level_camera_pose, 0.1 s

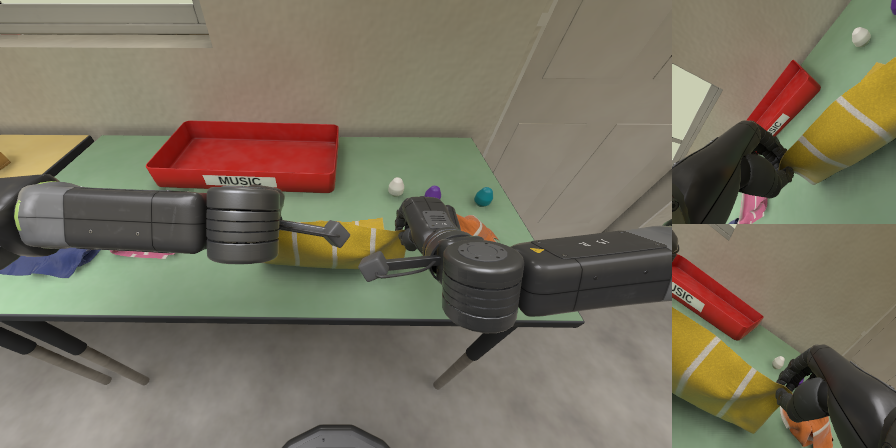R 120 372 316, -4 91 42, 1 -42 91, 0, tips 15 45 121, 21 56 125, 4 56 124, -13 53 122, -28 55 110. L -123 373 321, -25 95 17, -1 17 -99, 0, tips 15 -42 123, 20 -54 125, 4 -51 125, -13 -48 122, -28 -50 109. Base. Head 0 40. Camera 512, 0 74 68, 100 0 0
R530593329496591542501458591000t500500500i500500500m500500500r500500500l500500500 L469593330475595517499517401000t500500500i500500500m500500500r500500500l500500500 B500500500 E500500

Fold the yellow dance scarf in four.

Rt501504498i500495498m500499500 Lt501490497i500507498m500502499r500499500
